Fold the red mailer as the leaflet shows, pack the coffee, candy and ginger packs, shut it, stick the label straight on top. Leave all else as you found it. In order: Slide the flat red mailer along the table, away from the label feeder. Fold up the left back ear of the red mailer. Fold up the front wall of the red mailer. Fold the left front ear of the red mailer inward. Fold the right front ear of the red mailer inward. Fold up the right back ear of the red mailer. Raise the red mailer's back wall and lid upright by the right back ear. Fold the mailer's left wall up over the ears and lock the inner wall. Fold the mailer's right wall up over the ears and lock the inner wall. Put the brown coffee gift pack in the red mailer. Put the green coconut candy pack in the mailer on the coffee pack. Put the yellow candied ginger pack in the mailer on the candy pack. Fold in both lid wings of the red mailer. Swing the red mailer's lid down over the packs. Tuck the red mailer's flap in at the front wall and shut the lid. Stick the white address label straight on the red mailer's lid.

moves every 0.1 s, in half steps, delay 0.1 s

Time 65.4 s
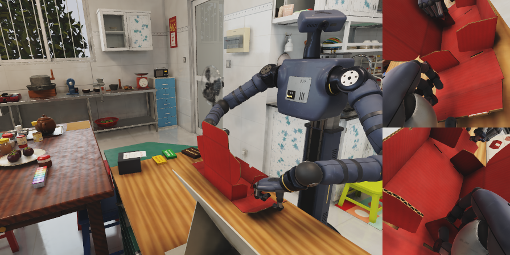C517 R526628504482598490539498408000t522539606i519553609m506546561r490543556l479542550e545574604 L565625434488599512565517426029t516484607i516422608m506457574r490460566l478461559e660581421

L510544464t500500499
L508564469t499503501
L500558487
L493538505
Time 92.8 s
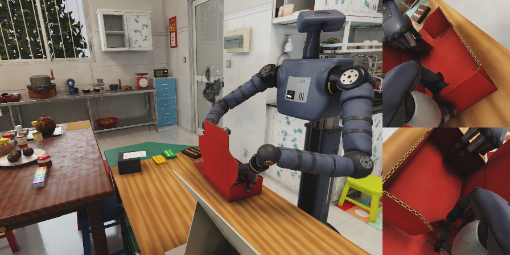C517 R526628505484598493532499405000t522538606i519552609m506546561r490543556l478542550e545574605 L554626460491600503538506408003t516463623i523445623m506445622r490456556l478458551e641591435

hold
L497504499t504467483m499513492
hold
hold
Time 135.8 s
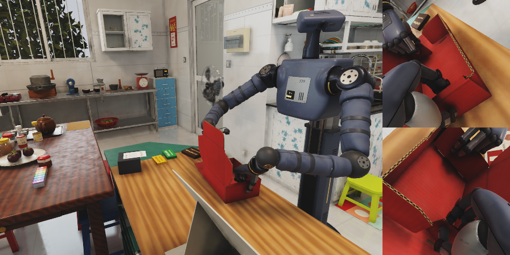C517 R525628505485599494532499405000t522539607i519552609m506546562r490543556l478542551e545573604 L553626459490599506532509405018t515467623i524434625m506434625r490457555l478458551e639591436

L501518496494498496500t500488497i499508498
L501520496m499509497
L501520496497500497500t500488496
Lt501488496m499507498
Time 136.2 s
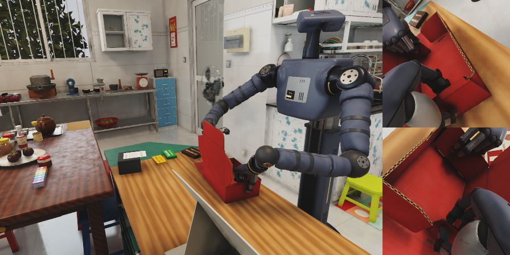C517 R525628505485599494532499405000t522539607i519552609m506546562r490543556l478542551e545573604 L553626459491600504532506405019t515468623i524434625m506434624r490457555l478458551e638591436

hold
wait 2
L501520496502500499500t501494498i500504499m500504499
L499522498504500501500t499500500i500501500m500501500
L498522501506500500500t500501500i500498500m500498500
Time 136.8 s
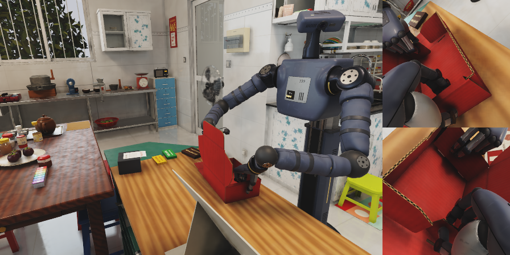C517 R525628505485599494532499405000t522539607i519552609m506546562r490543556l478542551e545573604 L553626459490599504531507405019t515468623i524434625m506434624r490457555l478458551e638591436

L498522501508500499500i500499500m500499500
L501520502508500499500t500500499i500498500m500498500
L499520503510500498500t500498499
L499520504510500498500t500505500i500494500m500493500r500501504l501501502
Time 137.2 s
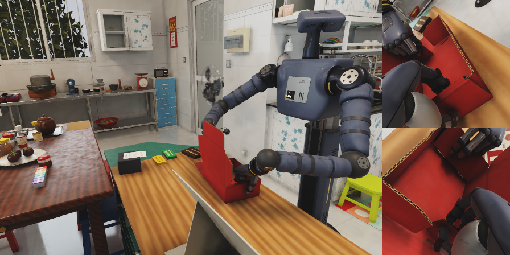C517 R525628505485599494532499405000t522539607i519552609m506546562r490543556l478542551e545573604 L552626460488599509531513406026t515473623i524432625m506432624r490457554l478458551e639592437

L499520504510500498500t500506501i500493500m500492501r500502505l501501504
L499522504510500498500t500509501i500490500m500491501r500503511l500501503
L499522504510500498500t500508501i500492500m500497501l500501505
Lt500504500i500497500r499503514
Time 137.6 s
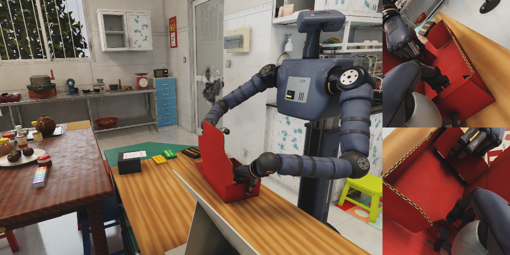C517 R525628505485599494532499405000t522539607i519552609m506546562r490543556l478542551e545573604 L552626461485598515530519407040t515480624i524424625m506424625r490458554l478459553e640592438

L501526502i500502500r499500516
Lt500499500i500504500r499499516l501500502
L499530504r500497515l501500502
L498532507504502492500r500497515
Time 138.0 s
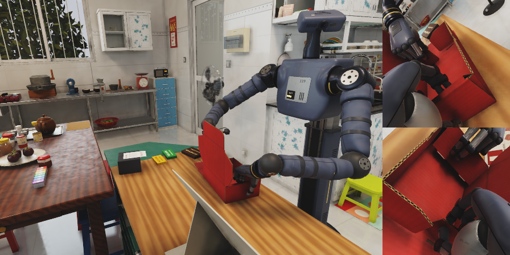C517 R525628505484599494532499405000t522539607i519552609m506546562r490543556l478542551e545573604 L552626461483597517530522407046t515484624i524422625m506424625r490461561l478460557e640593438

L498532507r499496515
Lr499497515l500501501
hold
L499532509498502490500t500497500i500503500m500503500r500498509
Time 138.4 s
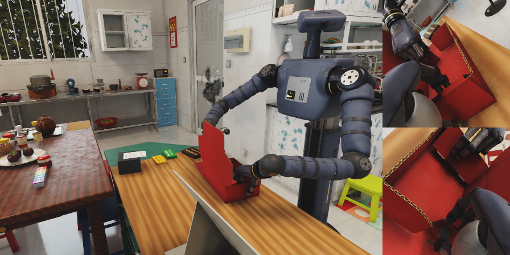C517 R525628505484599494532499405000t522539607i519552610m506546562r490543556l478542551e545573604 L552625461482597519530523408045t515483624i524423625m506424625r490461563l478461559e641593438

L498532507496502489500t500493499m500503499r500498504l501500500
L498532507491502486500t501492499i499503500m500504499r500498500l501499498
L499532504488502485500m500502499
L501528502489500487500t500496500i500503500m500503500r500500503l500499498
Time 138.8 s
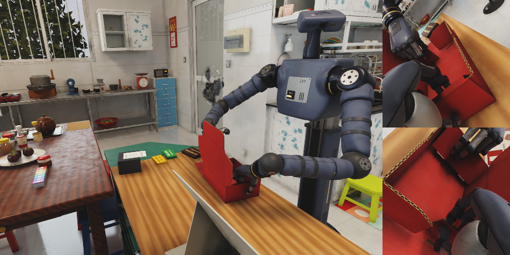C517 R525628505485599494532499405000t522539607i519552609m506546562r490543556l478542551e545574604 L552626461483597515531520407037t515478624i524425625m506426625r490460560l479461559e640593437

L502526499490500489500t500496500i500503500m500503500
L503524497490500489500t500494500i500504500m500504500r500500505
L503524497487500488500t500493498i500505499m500505499r500500505l501500499
L503524497488500490500t500492498i500506499m500506499r500500504
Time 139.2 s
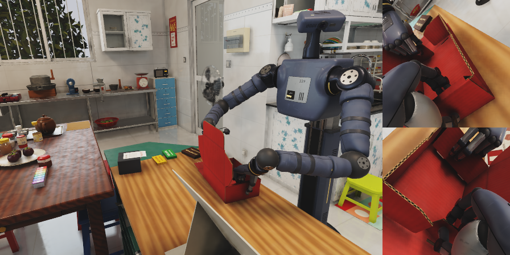C517 R525628505485599494532499405000t522539607i519552609m506546562r490543556l478542551e545574604 L552626461487599507532510406031t515475624i523428625m506429625r490459558l478460557e639592437

L502522495490500489500t501491498i500506499m500506499
L502522495490500489500t501491498i499506499
L503520497488498490500t501490498i499505499m500505499
L502520495488498491500t501489497i499506499m500506498r500500504l500500499
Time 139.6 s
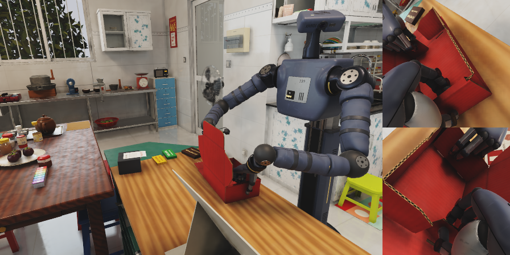C517 R525628505485599494532499405000t522539607i519552609m506546562r490543556l478542551e545574604 L552627460491600498532501405022t515470623i524432625m506433624r490459556l479460556e638591436

Lt501489497i500506499m500507498
L503518497497500492500t501488497i500507499m500507498
Lt501487496i499507498m499507498
L503518497498500494500t501485495i499508498m499508497
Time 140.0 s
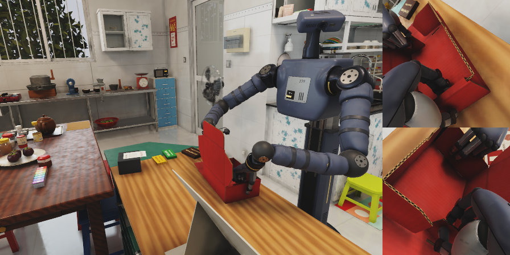C517 R525628505485599494532499405000t522539607i519552609m506546562r490543556l478542551e545574604 L552627459493599492533494406018t515468623i524435625m506435624r490458556l478460555e637590436

Lt501484495i499508498m499509498r500500504l501499499
Lt502483494i499508498m500509497
Lt502482494i499508498r500500503
Lt502480493i499509498m500509497l500500499
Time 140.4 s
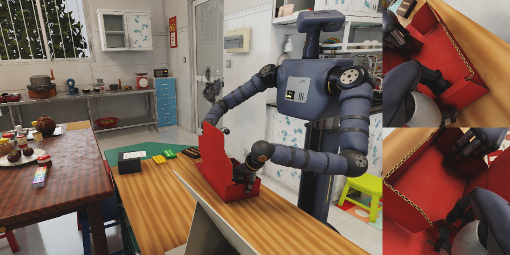C517 R525628505485599494532499405000t522539607i519552609m506546562r490543556l478542551e545573604 L552627459494599490532493406014t515467623i523437624m506438624r490457556l479459554e636590436

Lt502479492m500510496
Rt499522482 Lt502477491i499510497
Lt502476491i499510497m499511496r500501503
Lt502475490i499510497
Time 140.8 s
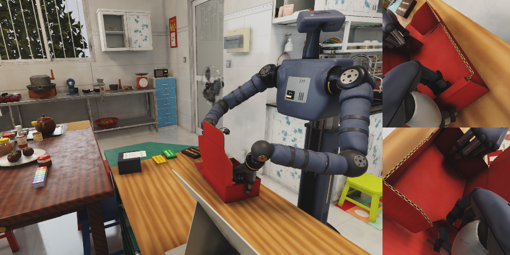C517 R525628505485599494532499405000t522539607i519552610m506546562r490543556l478542551e545573604 L552627459494599490532492406012t515466623i523438625m507439624r490457555l478459554e636590436

Lt503474489i498510496m499511495l501500499
Lt503473488i498511496r500501502
Lt503472488m500511495
L503512497503498497500t503471487m499512494l500499499
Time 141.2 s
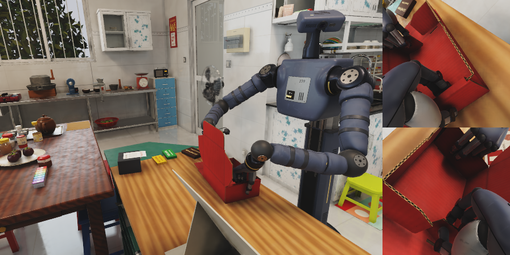C517 R525628505485599494532499405000t522539607i519552610m506546562r490543556l478542551e545573604 L552627459494599490532492406011t515466623i523440624m506440624r490457555l479459553e636590436

L503508497t503470486i499511496
L503504497506498498500
L501500497t504468485i498512496m500513494r500501501l500500499
L501500497511498500500
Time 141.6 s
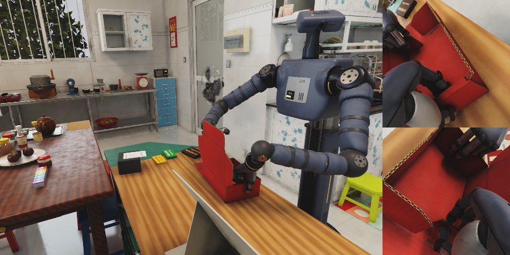C517 R525628505485599494532499405000t522539607i519552610m506546562r490543556l478542551e545574604 L553627459495599491532493406010t515466623i523440624m505440624r490456556l478458552e636590435

L501500497514500503500t504466483i498513495m500513493
L501500496517500505500
L501500496518500504500
L501502496518498504500
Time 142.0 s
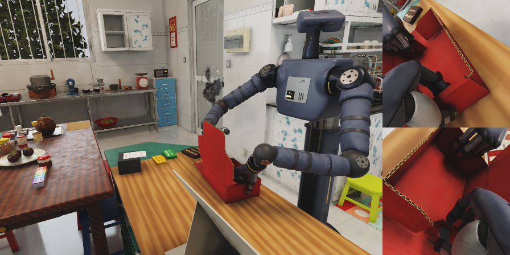C517 R525628505485599494532499405000t522539607i519552609m506546562r490543556l478542551e545573604 L553626459492600499531502405009t515466623i523441624m506442623r490456556l478459551e638590435

L501502497517498505500
L499504498513498502500t504464482i499510496m500510495r500501499
L499504498t504464481
hold
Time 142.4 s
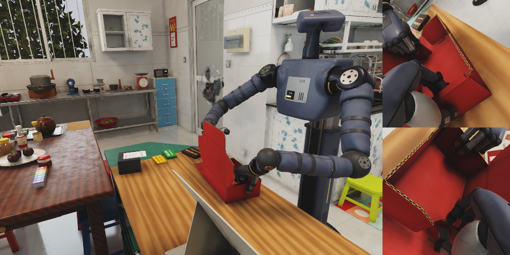C517 R525628505485599494532499405000t522539607i519552609m506546562r490543556l478542551e545573604 L553626459490599507531510405009t515467624i523442624m506443623r490456557l478459551e639591436

hold
L499504498509500501500
L501504496516500503500
L501504496520498503500
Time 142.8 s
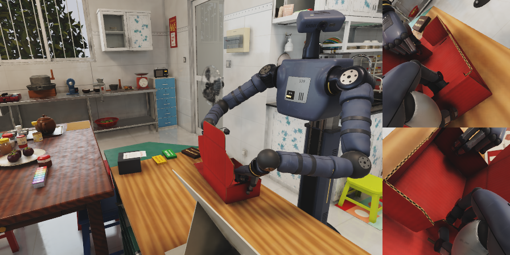C517 R525628505485599494532499405000t522539607i519552609m506546562r490543556l478542551e545573604 L553626459488599510530513405009t516467624i523442624m507443623r490456557l478459551e639591436

L501504496520498503500
L501504496518500504500
L501506496518500502500
L499506498513498502500
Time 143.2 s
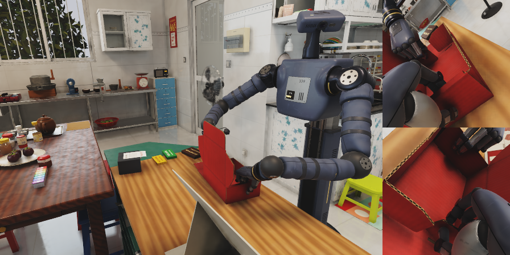C517 R525628505485599494532499405000t522539607i519552609m506546562r490543556l478542551e545573604 L553626458484597521528524407009t516467624i523442624m507442623r490455557l478459551e640592436

Lr500501499
L500506500506498498500
hold
hold
L501506502499498504500
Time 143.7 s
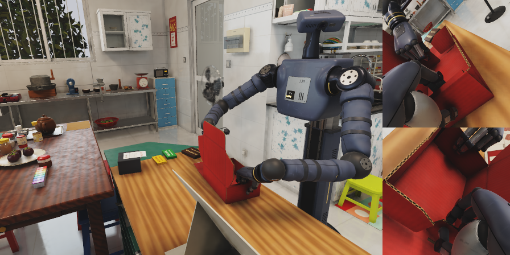C517 R525628505485599494532499405000t522539607i519552609m506546562r490543556l478542551e545573604 L553626458483596523528527408009t516466624i523442624m507442623r489455557l478459551e641592437

L503504501494498513500
L503504503492498518500
L501502504492498520500
L501500504
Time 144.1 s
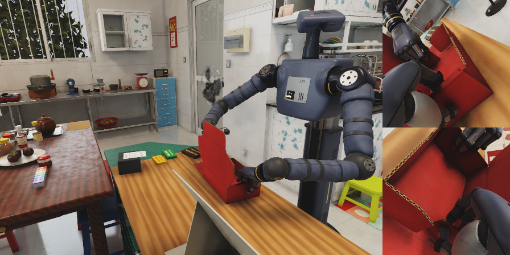C517 R525628504485599494532499405000t522539607i519552609m506546562r490543556l478542551e545573604 L553626458475595518527525407008t516465623i524441624m507442624r490456557l478459551e645594437

L499500504499500504500
Lt502467483i498512495m498513494
hold
hold
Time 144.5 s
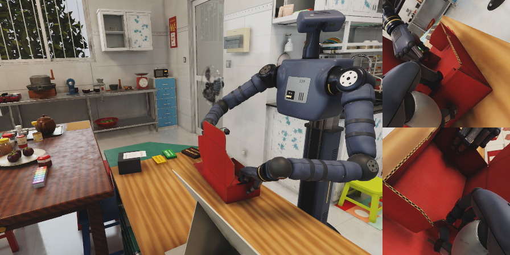C517 R525628504485599494532499405000t522539607i519552609m506546562r490543556l478542551e545573604 L553626458470594516526525407008t516464623i524440624m507441624r490456556l478459551e647594437

L498500505488498496500
L496498506476494492500e496498499
L496500508469492490500
L496500508469492490500
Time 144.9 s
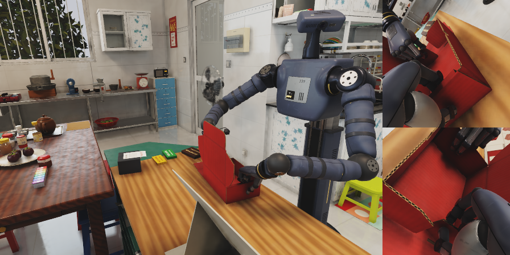C517 R525628505485599494532499405000t522539607i519552609m506546562r490543556l478542551e545573604 L553626458473596508528516405008t516464623i524440624m506441624r490456556l478459551e647594437

L496502508469492490500
L496502506471492491500
L497502503481496494500t503466482i498510497m500510496
hold
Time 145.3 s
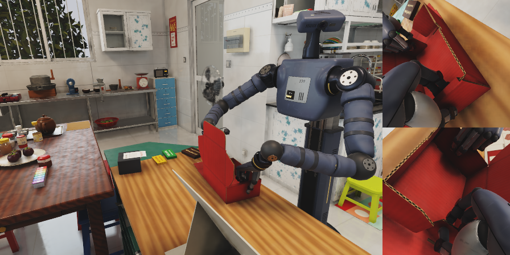C517 R525628505485599494532499405000t522539607i519552609m506546562r490543556l478542551e545573604 L553626459480597485534493406008t516465623i523442623m506442623r490456556l478459551e644593437

L499500498507502502500
L501500496517504506500
L501500496520504508500
L501500496520506508500
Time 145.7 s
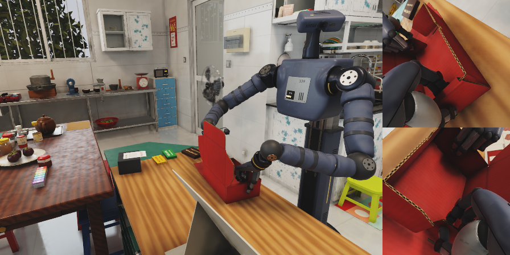C517 R525628505485599494532499405000t522539607i519552609m506546562r490543556l478542551e545573604 L553626459479597489533497406008t516465623i523441624m506442623r490456556l478459551e645593436

L501500496520506508500
L501500496519504506500
L499500498512502504500t502467482m499512494
hold
